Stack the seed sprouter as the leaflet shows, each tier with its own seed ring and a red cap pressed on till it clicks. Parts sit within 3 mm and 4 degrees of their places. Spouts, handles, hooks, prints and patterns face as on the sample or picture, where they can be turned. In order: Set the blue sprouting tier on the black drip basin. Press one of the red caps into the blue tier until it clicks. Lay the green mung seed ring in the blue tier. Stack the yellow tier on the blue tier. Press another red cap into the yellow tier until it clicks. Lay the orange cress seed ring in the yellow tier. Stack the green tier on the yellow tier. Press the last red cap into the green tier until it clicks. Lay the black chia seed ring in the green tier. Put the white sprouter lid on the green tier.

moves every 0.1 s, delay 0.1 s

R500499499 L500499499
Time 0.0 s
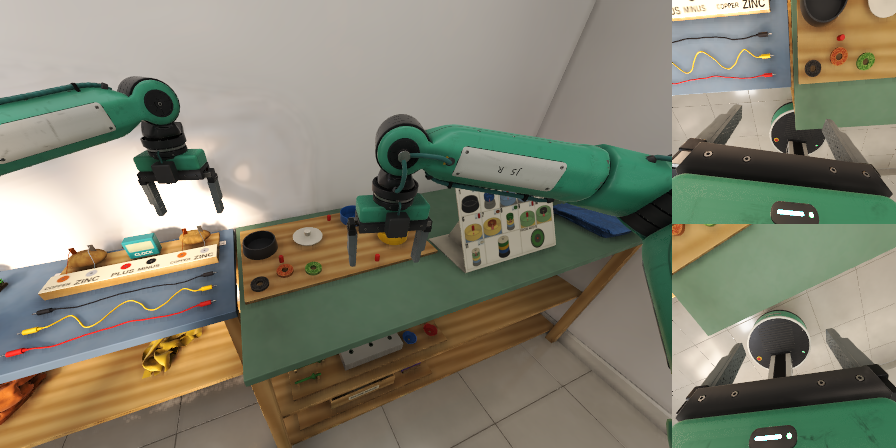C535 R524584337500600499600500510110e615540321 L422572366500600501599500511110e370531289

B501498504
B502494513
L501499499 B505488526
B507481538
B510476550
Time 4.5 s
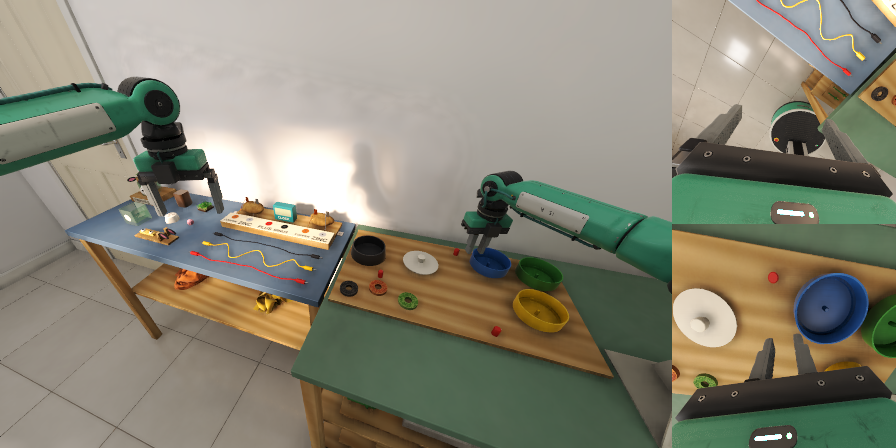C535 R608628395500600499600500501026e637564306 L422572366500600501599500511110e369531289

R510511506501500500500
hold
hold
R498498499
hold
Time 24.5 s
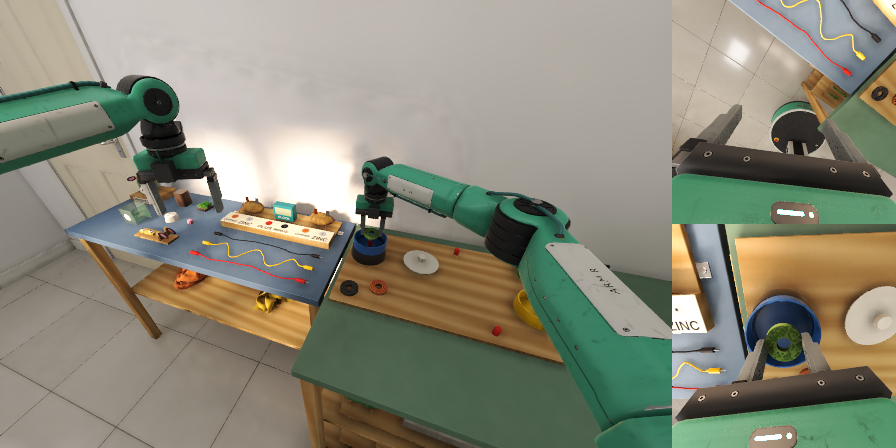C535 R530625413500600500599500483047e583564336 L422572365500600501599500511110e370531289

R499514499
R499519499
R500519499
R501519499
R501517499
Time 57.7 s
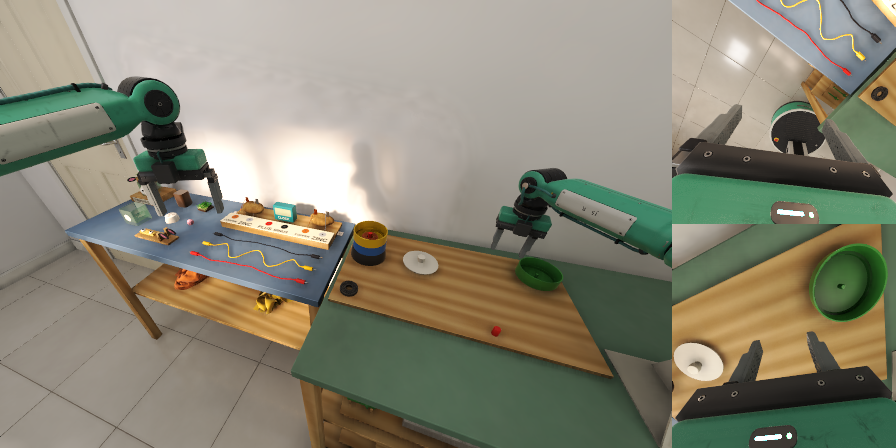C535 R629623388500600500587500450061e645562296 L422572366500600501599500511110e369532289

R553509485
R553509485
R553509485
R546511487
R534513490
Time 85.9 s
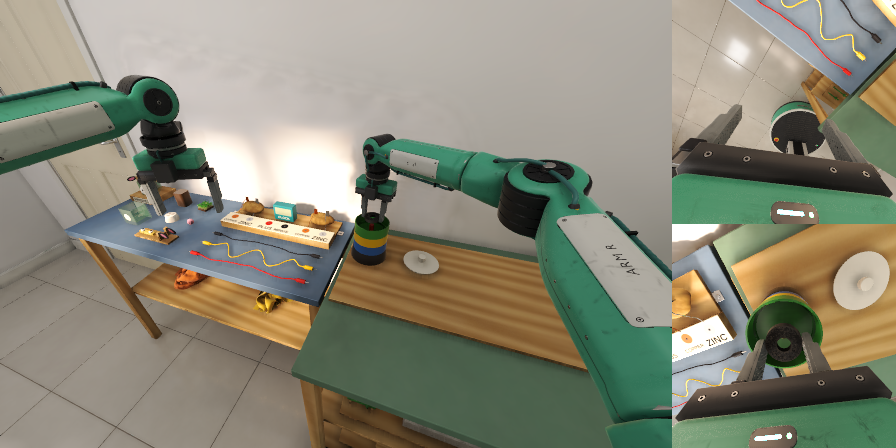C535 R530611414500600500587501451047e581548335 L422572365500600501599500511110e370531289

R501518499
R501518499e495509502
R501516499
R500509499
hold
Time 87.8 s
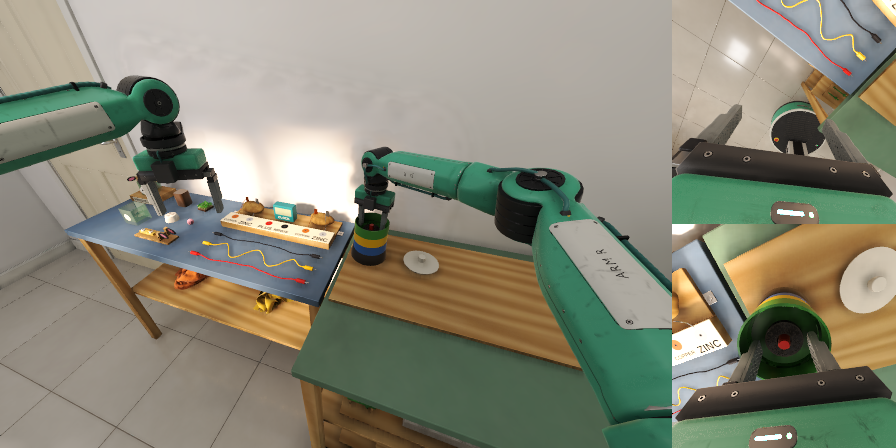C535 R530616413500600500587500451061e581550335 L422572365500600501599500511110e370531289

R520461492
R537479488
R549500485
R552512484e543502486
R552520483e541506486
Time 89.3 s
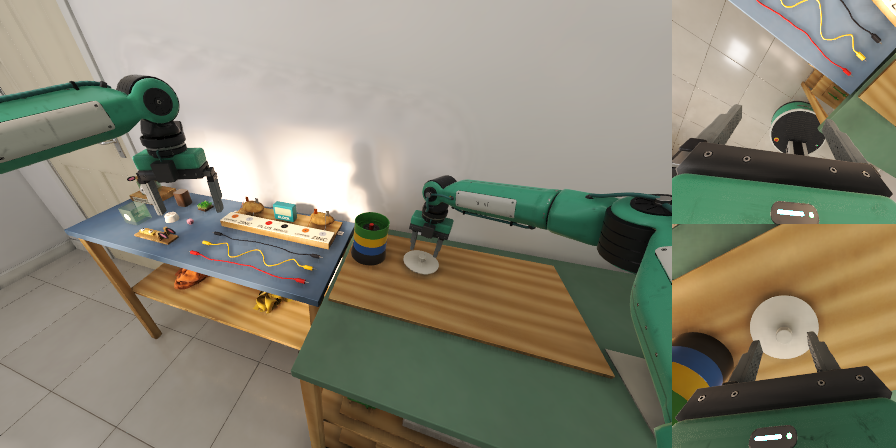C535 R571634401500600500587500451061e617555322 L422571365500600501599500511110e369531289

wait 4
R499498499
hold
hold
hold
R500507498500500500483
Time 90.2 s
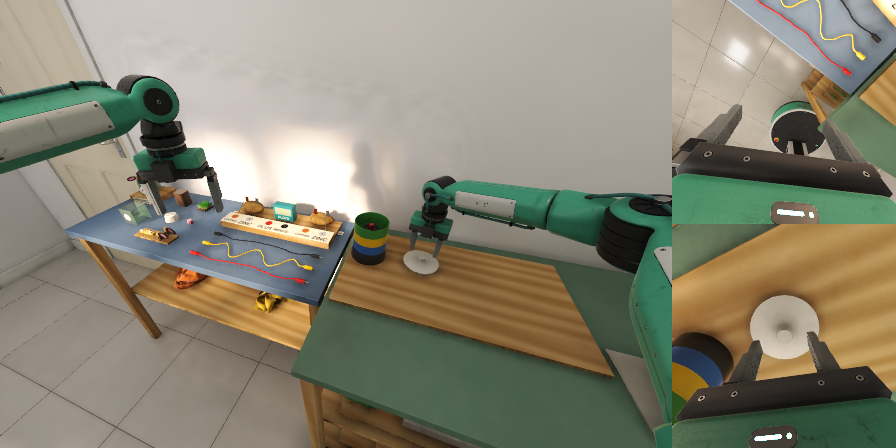C535 R571634401500600500587500451061e617555322 L422571365500600501599500511110e369531289

R500515498
R500520498
R499517500
R500510499
R500503499
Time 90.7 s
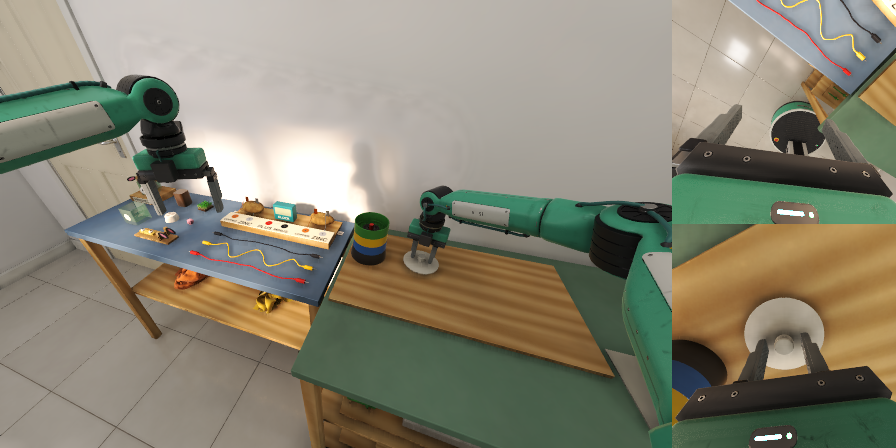C535 R571642401500600500587500451044e616559323 L422571365500600501599500511110e369531289

hold
hold
R500498499500500499460
R500498499500500500460e495497503
R500499499500500500470e495497503
R500499499e496502503
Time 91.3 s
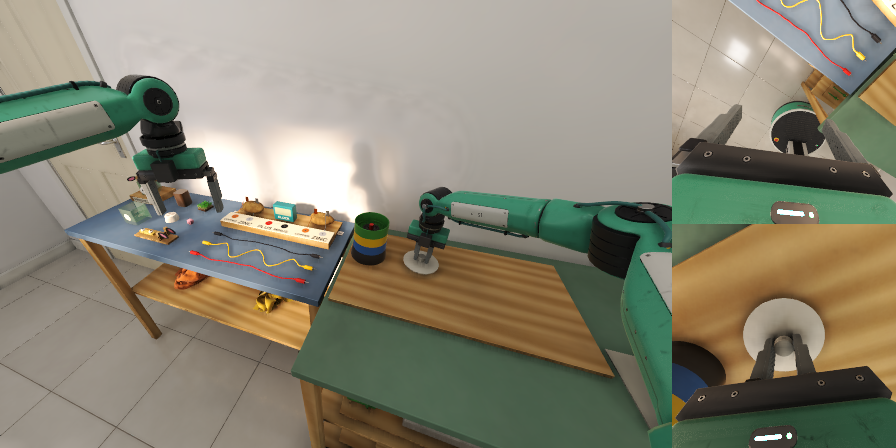C535 R571642401500600500587500451024e615558323 L422571365500600501599500511110e369531289

R500497499e497502502
R500488499
R500475499
R500461498
R499450498
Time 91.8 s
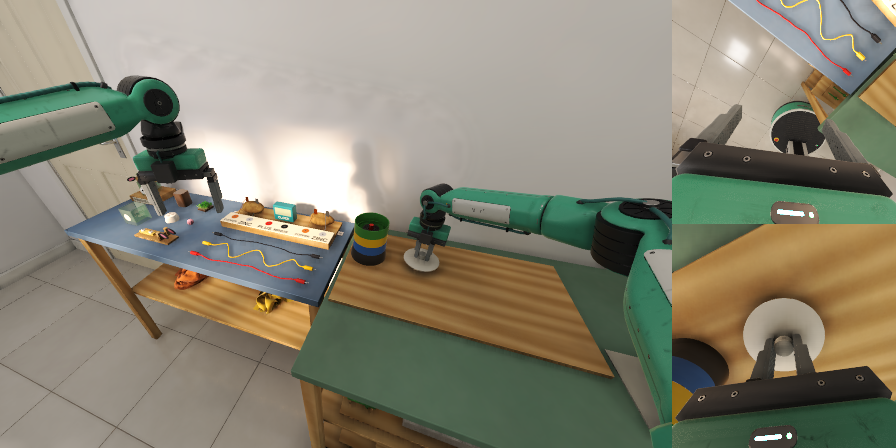C535 R571638401500600500587500451023e616557323 L422572365500600501599500511110e369531289

R499445498
R498446499
R490450502e489480503
R479456505e479481509
R466470510e468486515
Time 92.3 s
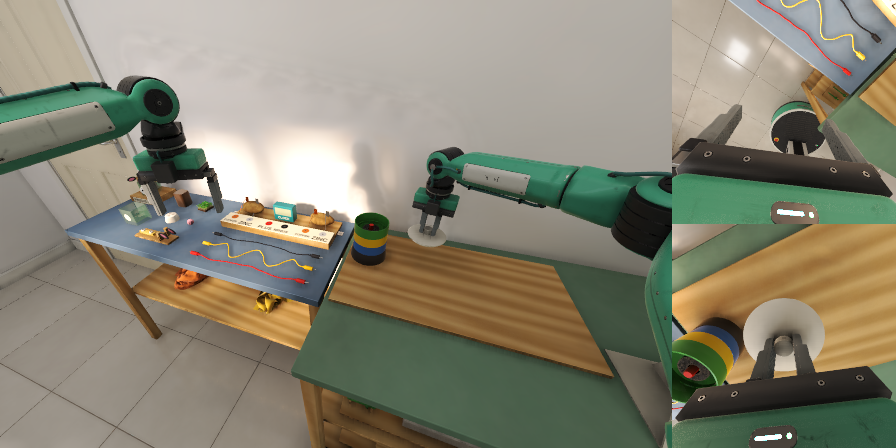C535 R569612401500600500587500451023e616546321 L422572365500600501599500511110e369531289

R455483513
R450492515
R449495515
R450496514
R452497513
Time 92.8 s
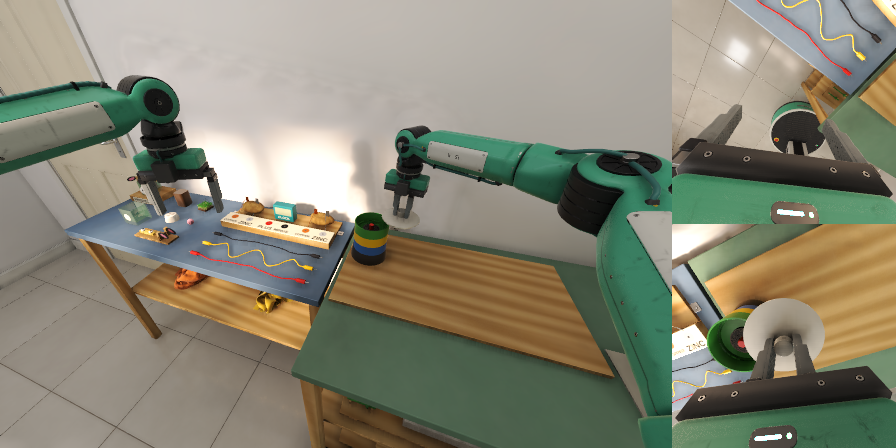C535 R547603408500600499587500451023e597542329 L422572365500600501599500511110e370531289

R462503511
R473507507
R487505503
R497501500
hold
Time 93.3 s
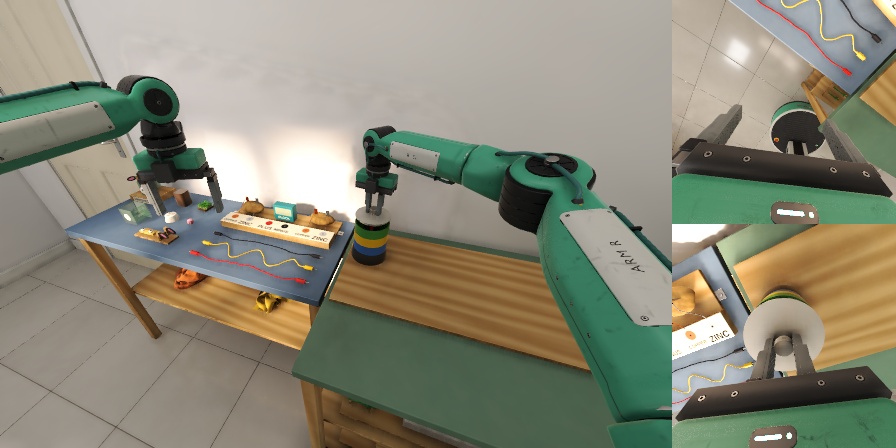C535 R530605413500600500587499451023e580545334 L422572365500600501599500511110e370531289

hold
hold
hold
hold
R502499499
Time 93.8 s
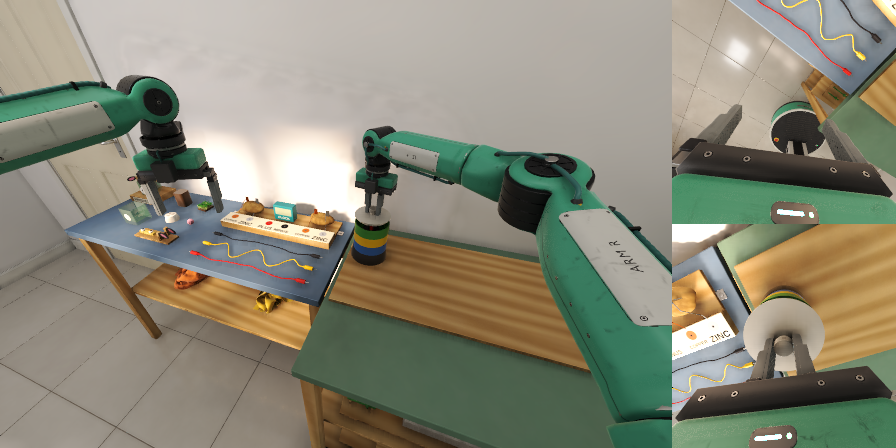C535 R530605414500600500587500451023e580545334 L422572365500600501599500511110e370531289

hold
hold
hold
R500505498
R500511498
R501514499
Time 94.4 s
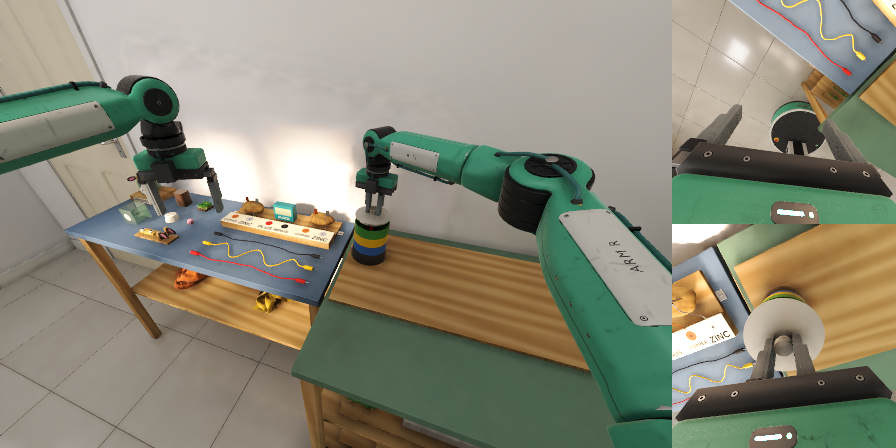C535 R530606414500600500587500451023e580545335 L422572365500600501599500511110e370531289

R501512499
R501508498
hold
hold
hold
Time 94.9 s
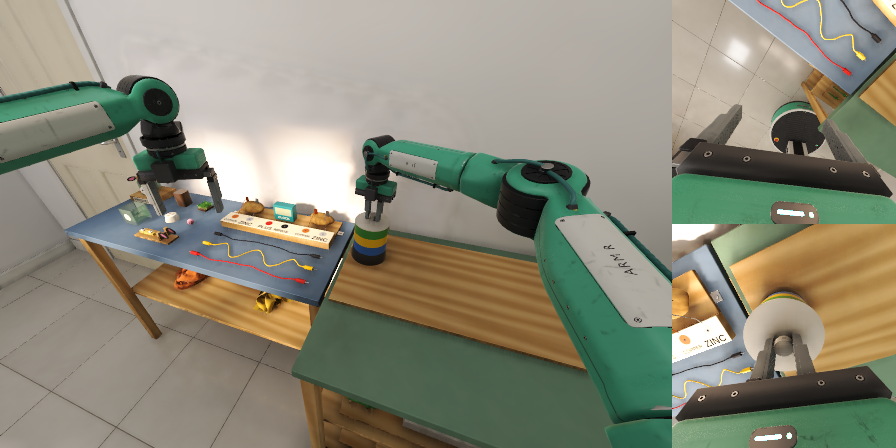C535 R530611414500600500587500451023e581548335 L422572365500600501599500511110e370531289

R500501499500500500540
R500501499500500500540
R500500499500500500539
hold
hold
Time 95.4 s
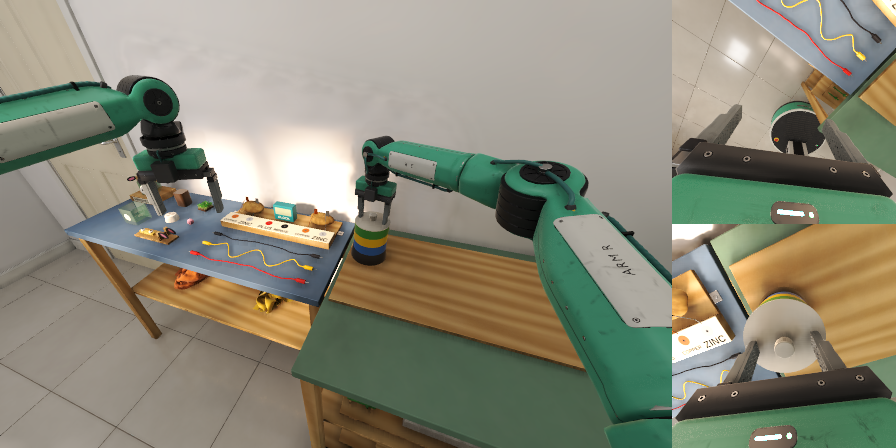C535 R530611414500600500587499451070e580548335 L422572365500600501599500511110e370531289

hold
R501497499
R501488498
R501477495
R503467485
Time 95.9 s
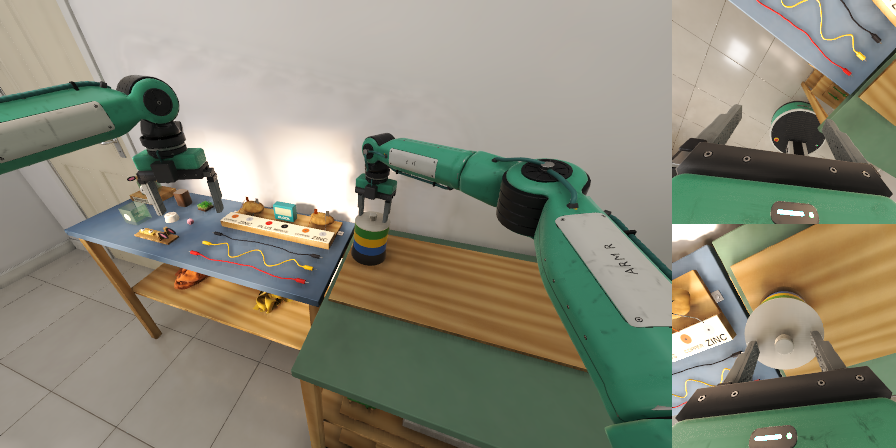C535 R530608413500600500587500451070e580547335 L422572365500600501599500511110e370531289

R506464474e521476490
R509469462
R510479455
R509487459
R506491470
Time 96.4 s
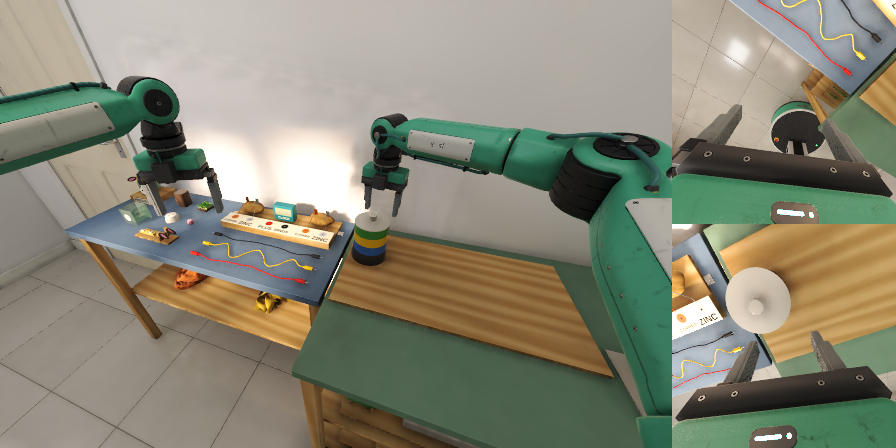C535 R533594397500600501587500451070e594536329 L422572365500600501599500511110e369531289

R503495483
R501499493
hold
hold
hold
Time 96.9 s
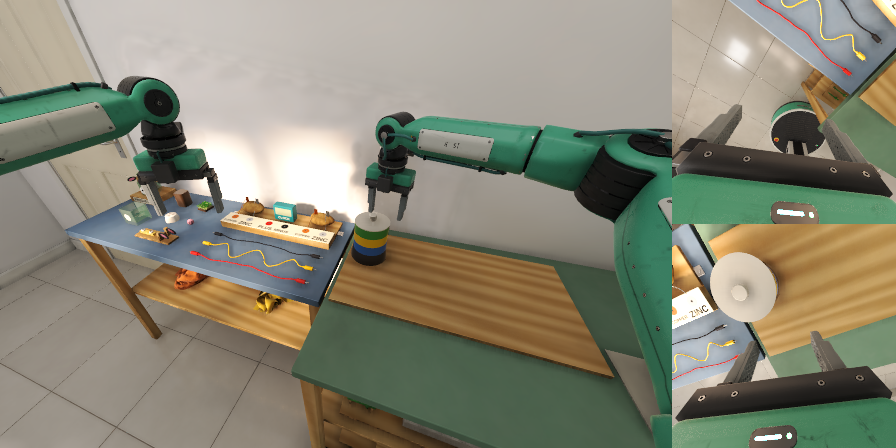C535 R535593392500600500587500451070e601534326 L422572365500600501599500511110e370531289

hold
hold
hold
hold
hold
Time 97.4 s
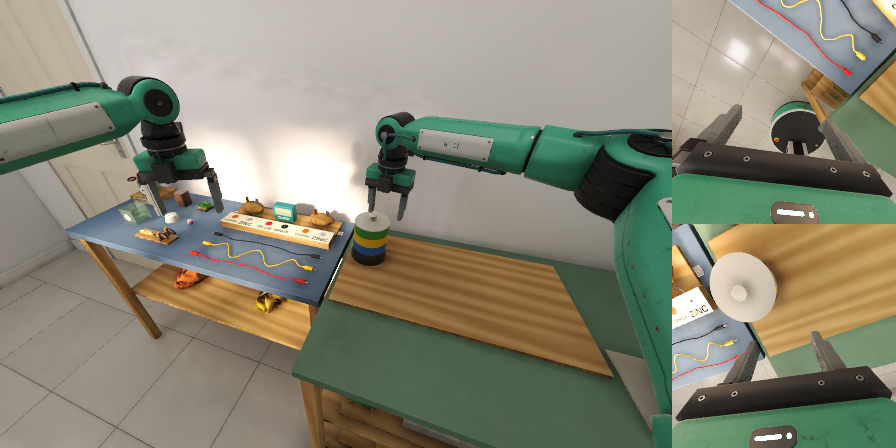C535 R535593392500600500587500451070e601534326 L422572365500600501599500511110e370531289

hold
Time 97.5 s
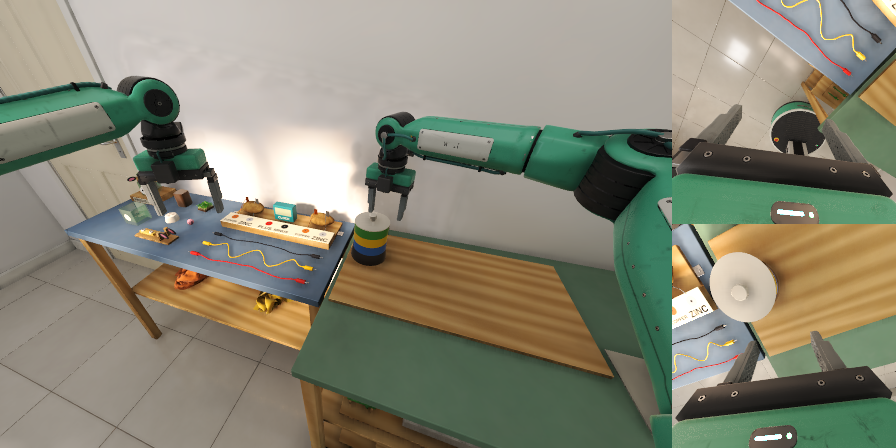C535 R535593392500600500587500451070e601534326 L422572365500600501599500511110e370531289

hold
hold
hold
hold
hold
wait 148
done
